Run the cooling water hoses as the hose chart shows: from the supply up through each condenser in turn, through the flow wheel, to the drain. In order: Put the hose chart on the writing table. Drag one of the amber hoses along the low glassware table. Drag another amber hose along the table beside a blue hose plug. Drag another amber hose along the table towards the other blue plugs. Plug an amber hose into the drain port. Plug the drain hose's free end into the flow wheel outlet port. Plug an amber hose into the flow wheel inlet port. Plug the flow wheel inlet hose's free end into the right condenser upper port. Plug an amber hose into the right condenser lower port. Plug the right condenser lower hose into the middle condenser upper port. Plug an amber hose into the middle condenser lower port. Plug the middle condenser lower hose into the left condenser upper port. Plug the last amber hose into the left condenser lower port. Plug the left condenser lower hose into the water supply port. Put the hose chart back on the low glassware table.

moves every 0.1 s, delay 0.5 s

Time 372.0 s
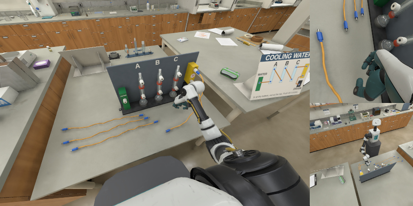C551 R548654358528596495413527541014t517527606i517568608m506543574r490540566l479539560e575621279 E481549

R488507481496515513500
R488505481496515513500
R488504482496514512500
R489504482495514512500
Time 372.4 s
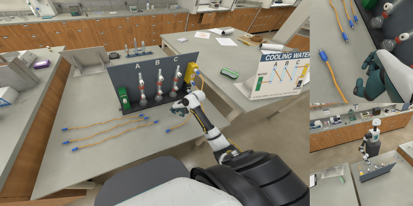C551 R541660349509599487420515558014t517527606i517568608m506543574r490540566l479539560e581622269 E481549

R489504482494514513500
R490503483495513513500
R490504484495512512500
R491506485495510510500
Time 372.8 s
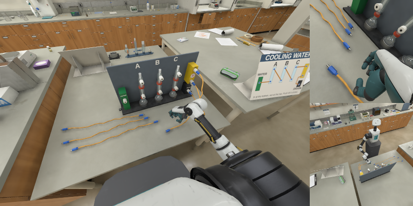C551 R535662342488598482433505574014t517527606i517568608m506543574r490540566l479539560e588620260 E481549

R492508489496507508500
R493509493498505505500
R495507496
hold
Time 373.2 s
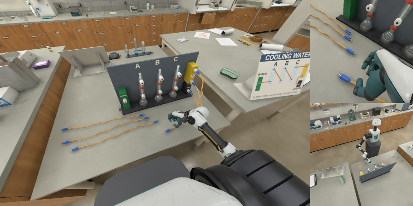C551 R531664334466592478448501585014t517527606i517568608m506543574r490540566l479539560e593617251 E481549

R499499500500500500500
hold
hold
hold
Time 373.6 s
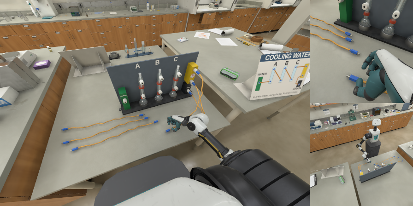C551 R528668331457588478455500589014t517527606i517568608m506543574r490540566l479539560e592619247 E481549

hold
R499500501
hold
hold
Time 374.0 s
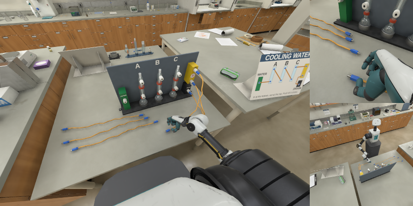C551 R528668331457588478455500589014t517527606i517568608m506543574r490540566l479539560e592619246 E481549

hold
R497507499
R495515498
R493521497
R493523497
R494519497
R496513498
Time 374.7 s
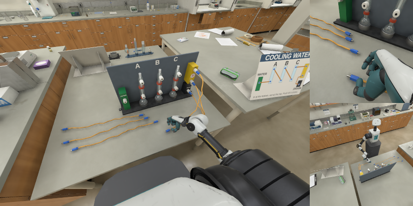C551 R528668331457588478454500589014t517527606i517568608m506543574r490540566l479539560e591620246 E481549

hold
R499502499
Rr500500501
hold
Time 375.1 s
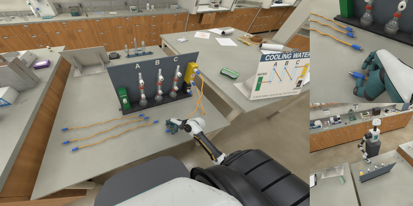C551 R526678330457587478455500589014t517527606i517568608m506543574r490540566l479539560e583625244 E481549

Rt499499501i499501500
hold
Rt500504501i500496501
hold
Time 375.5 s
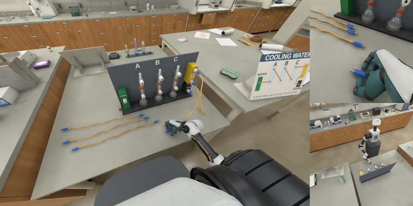C551 R525679330457588479455499589014t518527606i518567608m506543574r490540566l479539560e582626244 E481549

hold
R499502499t500503500i501495500
Ri500495500
Rt499502500i500495500
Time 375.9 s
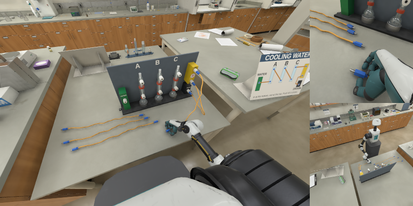C551 R525679330457588479454499589013t518527606i517567607m506543574r490540566l479539560e582626244 E481549

Rt499497500i500495500
Rt499500499i500499499
Rt500509496i502491495m500500498r500500498l500500498
Rt501518492i503485491m500500497r500500497
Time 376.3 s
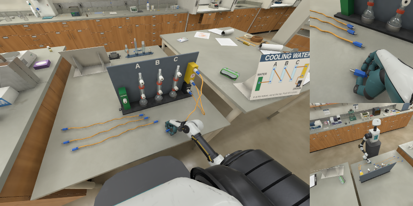C551 R525679330457588479455499589007t518531606i518561608m506543574r490540566l479539560e582626244 E481549

R500500499t502521489i504482488m500500497l500500497
R499495500t502521489i504482489m500500497r500500497
R499489500i503483490m500500497r500500497l501500498
R499481500t501516492i502486493m500500497l501501498
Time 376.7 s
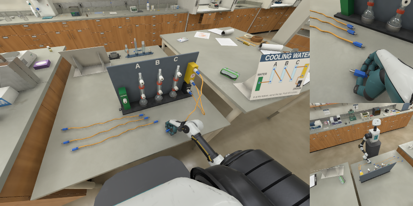C551 R525680330457588479455499589006t518530606i518559607m506543574r490540566l479539559e582626244 E481549

R499477500t501512494i502489495m500500497r500500497l501501498
R499478500t500510495i501491496m500500497l500500498
R499482499t501510495m500500497r500500497l500500498
R499490500m500500497l500500498
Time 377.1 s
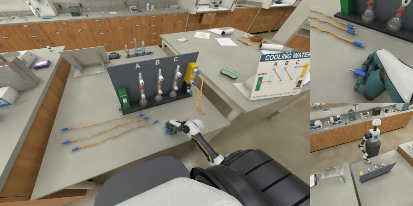C551 R525678330457588478455500589002t518533606i519557606m506544570r490540562l479540556e583625243 E481549

hold
Rm500501498r499501498l500501498
R499499500
hold
